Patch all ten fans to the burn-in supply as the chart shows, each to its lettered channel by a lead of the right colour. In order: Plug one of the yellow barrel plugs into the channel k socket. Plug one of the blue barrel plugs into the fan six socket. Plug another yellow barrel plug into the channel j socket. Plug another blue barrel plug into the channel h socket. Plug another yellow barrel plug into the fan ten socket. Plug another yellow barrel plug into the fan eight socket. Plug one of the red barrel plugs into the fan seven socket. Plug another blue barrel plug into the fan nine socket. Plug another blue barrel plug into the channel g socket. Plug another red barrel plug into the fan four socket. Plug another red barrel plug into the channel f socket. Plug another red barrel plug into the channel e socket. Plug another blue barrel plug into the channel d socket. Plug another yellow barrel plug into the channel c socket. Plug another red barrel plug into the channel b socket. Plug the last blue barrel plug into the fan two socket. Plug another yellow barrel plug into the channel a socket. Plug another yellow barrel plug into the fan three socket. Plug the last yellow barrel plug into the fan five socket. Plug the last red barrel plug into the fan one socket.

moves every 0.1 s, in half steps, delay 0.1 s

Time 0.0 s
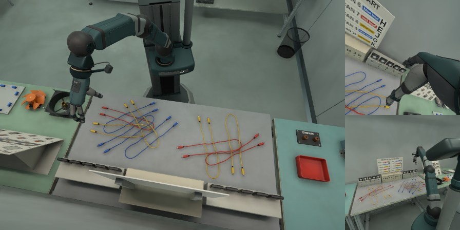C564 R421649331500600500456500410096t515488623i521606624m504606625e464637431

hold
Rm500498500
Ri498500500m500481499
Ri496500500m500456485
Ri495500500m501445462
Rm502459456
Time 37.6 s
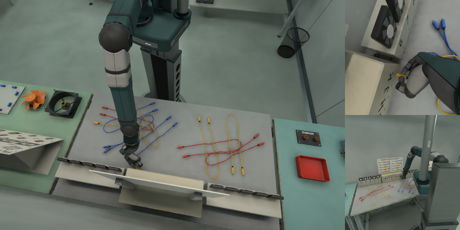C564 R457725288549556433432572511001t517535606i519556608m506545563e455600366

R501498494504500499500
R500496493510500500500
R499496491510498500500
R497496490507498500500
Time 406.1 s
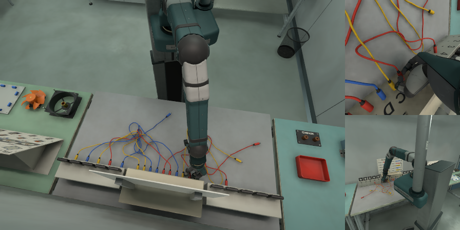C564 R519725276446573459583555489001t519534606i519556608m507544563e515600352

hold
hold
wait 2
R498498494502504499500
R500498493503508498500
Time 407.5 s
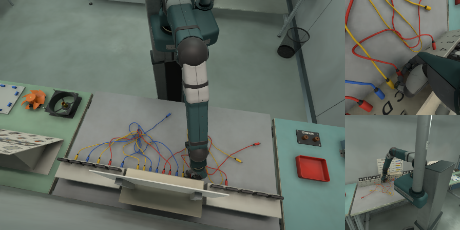C564 R519724275445575464583554486001t520534606i519556608m506544563e515602351

hold
R497498485t498514492i503485490m500501500
R495498482498500501500
hold
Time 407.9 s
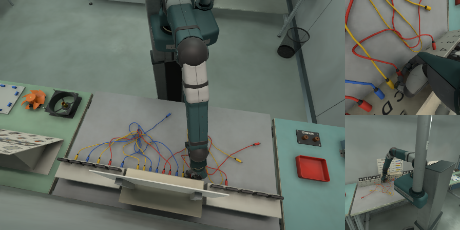C564 R519724274445575464583555487001t520534606i519556608m506545563e515602351

hold
hold
R496498491
R498498497500502500500
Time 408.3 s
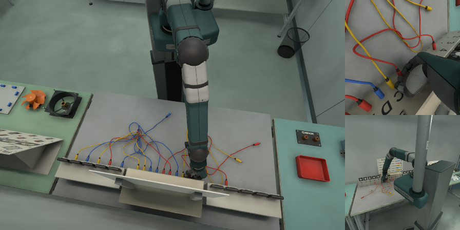C564 R519724274445575463583555487001t520534606i518556608m506545562e515602351

R498498501t499515492i503486491
R499498506
R499498506500500500500
Rt500510495i502490494
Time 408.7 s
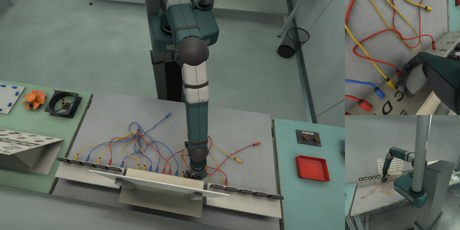C564 R519724275445575463583554487001t519534607i519556608m506545563e515601352

Rt501503498i501496498
Rt501499500i500501500
Rt501496501i500503500
Rt501494501i499505499
Rt499494500i499507500m500499505
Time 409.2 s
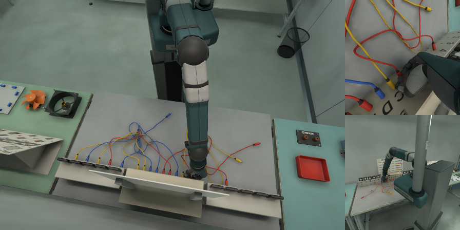C564 R519724275445575463583555487005t519532607i519558608m506545563e515601352

Rt499499499i499505500m500500506
Rm500500506
Rt499502499m500500506
Rm500499505
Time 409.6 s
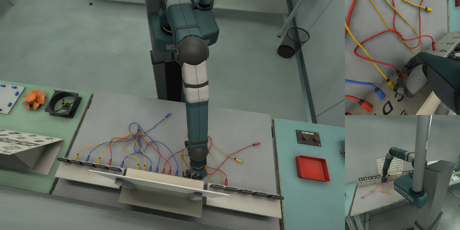C564 R519724275445575463583555487010t519530607i518564608m506545569e515601352

Ri500499499m500500502
Rm500500502
hold
R498500501
R498502504496496501500
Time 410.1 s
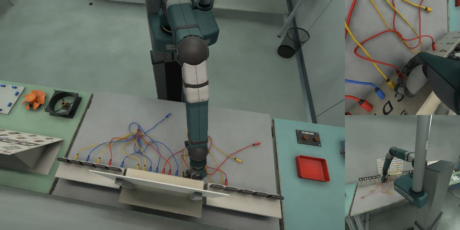C564 R519724275445575463583555487008t518530606i518564608m506544574e515601352

R499504506491492501500
R499504506491492501500
R499502506494494502500
hold
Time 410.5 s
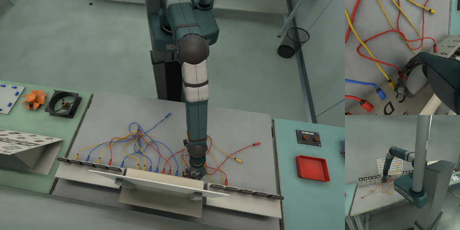C564 R518725276446572457583555488008t518530606i518564608m506544574e515600352

hold
hold
R500500500t500505500i501495500
hold
Ri501495500
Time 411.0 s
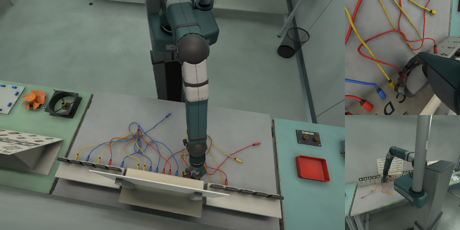C564 R518725276446572456583555488004t518533606i518560608m506544574e515599352

Rt500497500i500495500
Ri500495500
Rt500501499i500498499
Rt501508497i502494496m500500497
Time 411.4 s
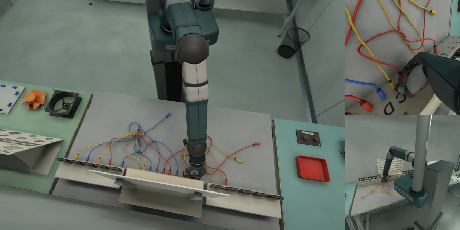C564 R519725276446572456583555488004t518532606i519556608m506544574e515599352

Rt501514494i502490493
Rt501513493i502488492m500500497
Rt502515493i503486492m500500497
Rm500500497
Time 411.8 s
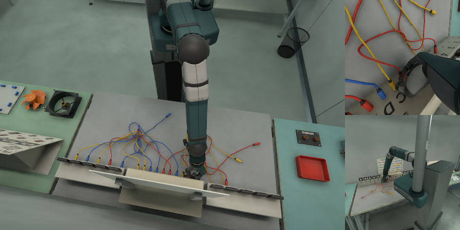C564 R518725276446572456583555488001t518534606i520557608m506544570e515599352

Ri502486491m500500497
Rt502514492m500500497
R499500496
R498498494m500500497
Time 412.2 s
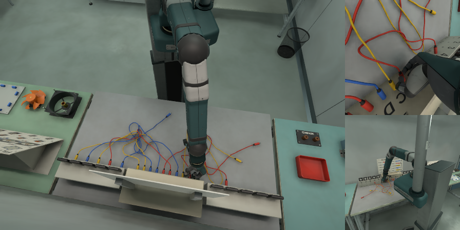C564 R519725276446572456583555489001t518534606i519556608m507544567e515599352

R497498490500502500500
R497498485m500500497
R497496485500502500500
R497496485
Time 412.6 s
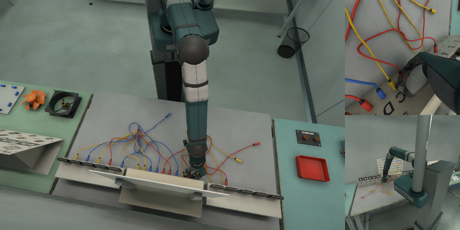C564 R518725276446572457583555488001t519535606i519557608m507544563e515600352

R498496484499502498500
hold
hold
hold
R500496493
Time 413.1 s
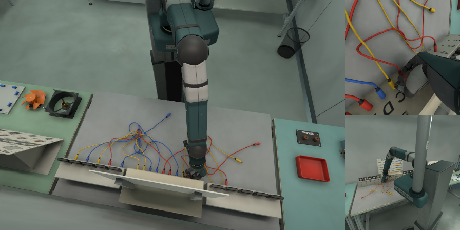C564 R518725275446572458583555488001t520535606i519557608m507544563e515601352

R499496498
R500498503
R501498504500500500500
R499498506
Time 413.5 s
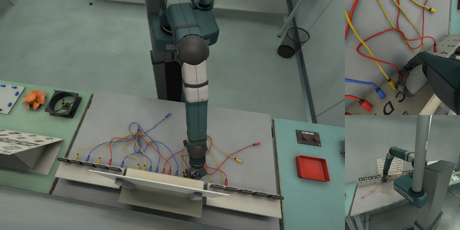C564 R518725275446572457583555487001t520535606i518557608m507544563e515600352

Rt499510495i502488493m500501500
R501498504t500503499i501496498m500501500
Rt501499500i499501500m500499500
Rt501497500i496504500m500499500
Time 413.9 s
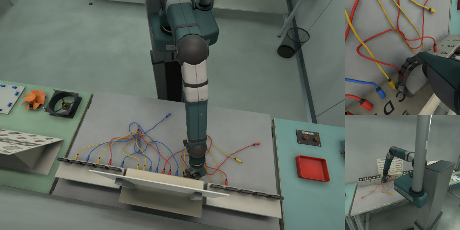C564 R518725276446572457583555487001t519535606i522556608m507545563e515599352

Rt501495500i498505499
Rt500494501i499507499m500499505
Rt499497500i499505499m500500506
Rt498500500i499502500m500501507
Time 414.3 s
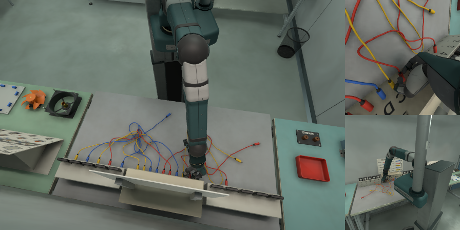C564 R519725276446572457583555488009t519529607i518563608m507543566e515599352

Rm500500506
Rm500500505
Rt500501500
hold
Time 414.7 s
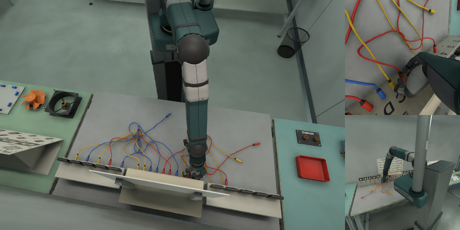C564 R519725276446572457583555488009t518529606i518564608m507543572e515599352

hold
R506492508500498500500
R513482518t500496500i500504500
R518474526500496500500
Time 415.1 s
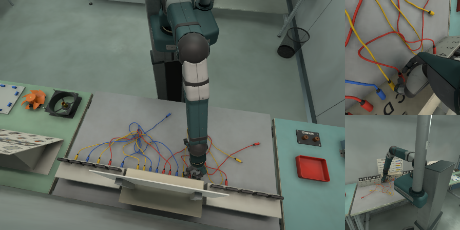C564 R520723278446572457583555488010t518529606i518565608m507544574e516596353

R516470533
R503460539500506497500
R487452544503518493500
R460452540506536488500
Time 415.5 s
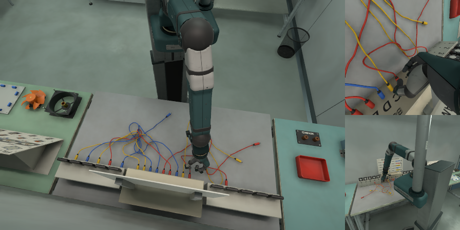C564 R521714286446574460584553485015t518526606i518568608m507544574e516585356

R437458535509554481500
R424464534509566479500
R423468533509570479500
R428474529508564480500
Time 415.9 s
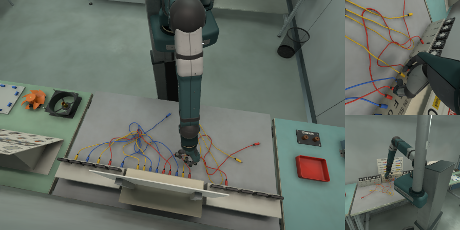C564 R506707295446584490576542450015t518526606i518568608m507544574e507575359

R437480525506554484500
R449486521504544488500
R458490517503534490500
R466492511503526493500
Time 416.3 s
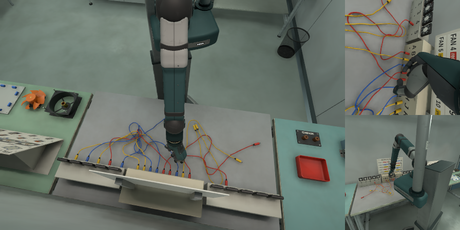C564 R495703301455589510558537428015t518526606i518568608m507544574e500570361

R474494508504520495500
R481498508502514496500
R489498505500510497500
hold
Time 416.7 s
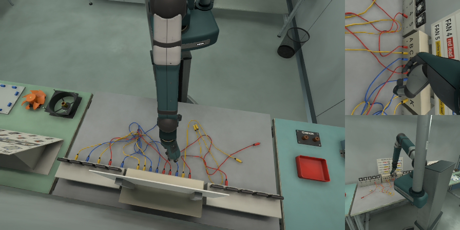C564 R492703303459590516551537422015t518526606i518568608m507544574e498570362

R497500500
hold
hold
hold
B499500505
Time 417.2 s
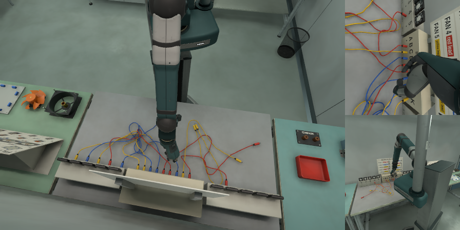C564 R491703303460590516550537422015t518526606i518568608m507544574e498569362

B498500514
B496500524
B494500534
R501500502 B492500543
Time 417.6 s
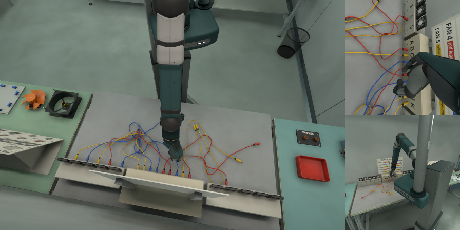C564 R498703304459590514554537424015t518526606i518568608m507544574e503569364

B491500551
R503500500 B490499558
B489499565
R501498502 B488499570
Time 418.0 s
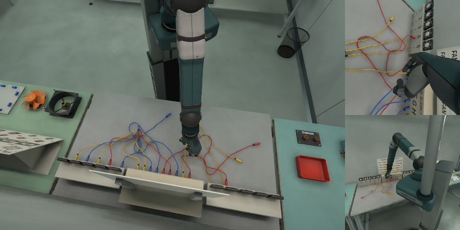C564 R521703310457590507566536434015t518526606i518568608m507544574e517570370

B487499574
B486499578
R500500500 B486499580
B486499580
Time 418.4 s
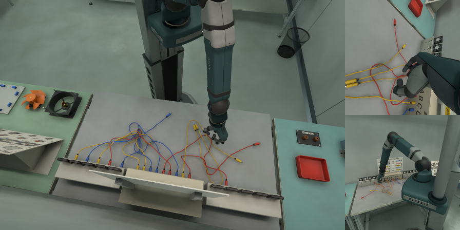C564 R551703324457590497579536451015t518526606i518568608m507544574e533569382

B486499580
B486499579
B486499577
B487499572
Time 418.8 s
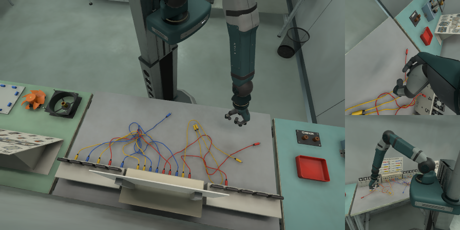C564 R575703343458590488588537468015t518526606i518568608m507544574e544569394

B488499567
B489499560
B491499554
B492499545
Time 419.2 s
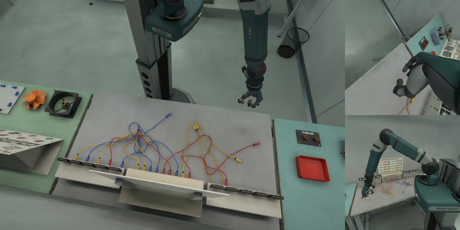C564 R595703368462590479592536489015t518526606i518568608m507544574e554569412

B494500536
R499500498 B495500527
B497500518
B498500509
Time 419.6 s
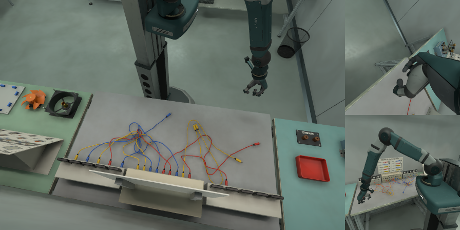C564 R602703381464590475593537498015t518526606i518568608m507544574e557569419

R499500498
hold
hold
hold
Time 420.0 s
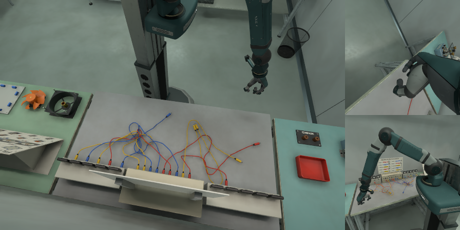C564 R603703382464590475593537499015t518526606i518568608m507544574e557569419

R484500499499502498500
R465500495498506497500
R443500492497510495500
R424502490495512493500
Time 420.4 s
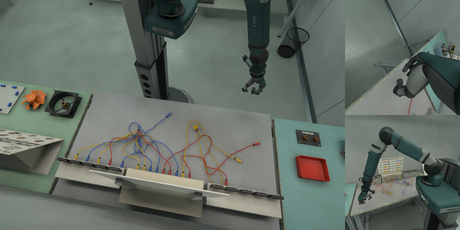C564 R599703381465590475593535497015t518526606i518568608m507544574e555568419

R403504488493516493500
R386506485491520491500
R378510483490524490500
R376514480489526491500
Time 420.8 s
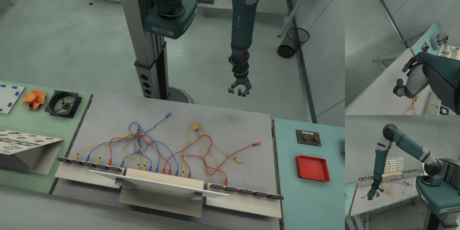C564 R576704379468591474594528481015t518526606i518568608m507544574e545563413

R376518480490526493500
R376520480490528493500
R375522478488530494500
R375526476488532494500
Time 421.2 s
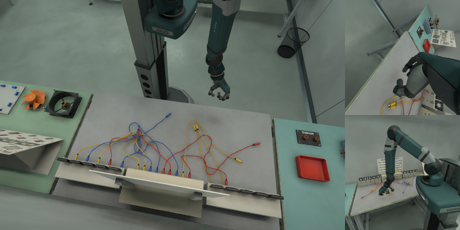C564 R550708375468591474590520460015t518526606i518568608m507544574e534565402

R377530474488532496500
R378534476488534496500
R378536476488534496500
R377538479486534498500
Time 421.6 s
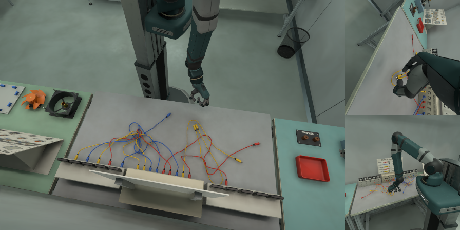C564 R525714371466590474577512437015t518526606i518568608m507544574e519575390

R381540481487534499500
R389538485487532499500
R407534490488526501500
R425530494491522501500
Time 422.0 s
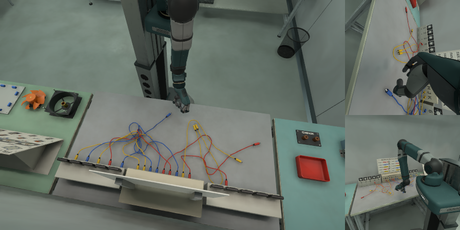C564 R501722367461589475560504420015t518526606i518568608m507544574e502587382

R442524497494516502500
R456518500496512501500
R468512500496508501500
R481508501498506501500
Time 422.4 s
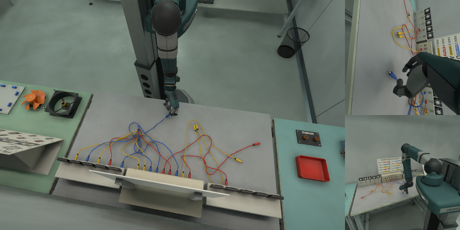C564 R490727367458587476550500414015t518526606i518568608m507544574e493594380

R490504500
hold
hold
hold
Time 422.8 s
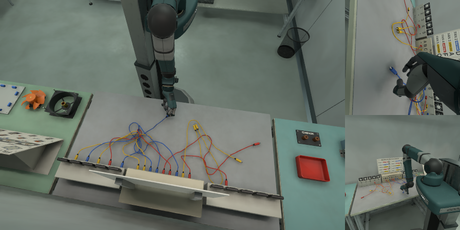C564 R488728367457587476549500413015t518526606i518568608m507544574e492594380

hold
R504510492500498500500
R508522484
R507532483498498501500
R506534488498498501500
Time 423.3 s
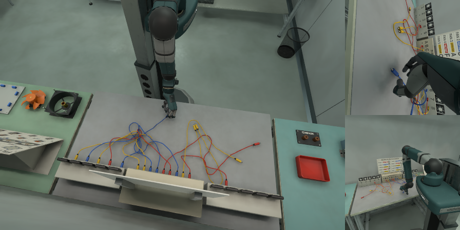C564 R489731365457587476550500413015t518526606i518568608m507544574e493596379

R505526494
R503516498t500505500i500495500
R502508499500500500500
Ri500495500
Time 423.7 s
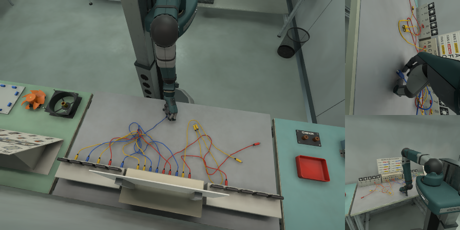C564 R490736363457587475551500414011t518528606i518566608m507544574e494602378

Ri501495500
Rt500501500i501495500
Rt500502500i501495500
Rt500503500i500495500
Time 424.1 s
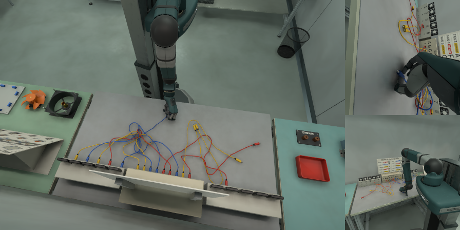C564 R490736363457587475551500414004t518532606i519559608m507544574e494602378

Rt500503500i500495500
Rt500499500i500499500
Rt500501498i500498498m500500499
Rm500500497
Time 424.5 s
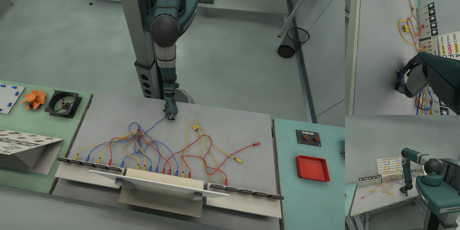C564 R490736363458587475551500414003t518532606i518557608m507544574e494602378

R501502502504506495500t500503499i500497499
R501500502506512488500m500500497
R502500503508520480500t500501500i500498500m500500497
R504500502509528474500
